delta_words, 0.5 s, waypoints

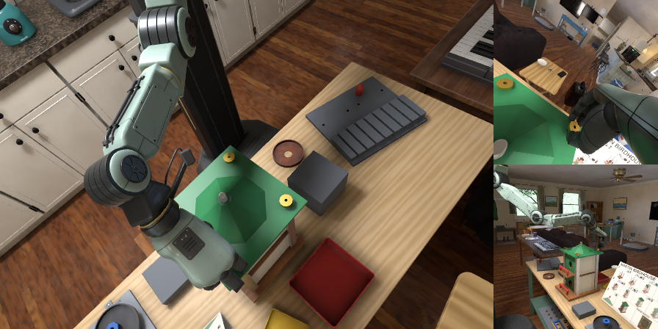R -142 561 126, 0 100 0, 72 0 -69, 18, tips 19 37 148, 31 73 150, 7 76 150, -14 52 67. Base. Camera 915, -15 85 51, 98 18 0

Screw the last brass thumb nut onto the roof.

R right 1 down 10 away 1 tipaway 1 close 15t500511497i499496499m500492497r500500500 B500500500
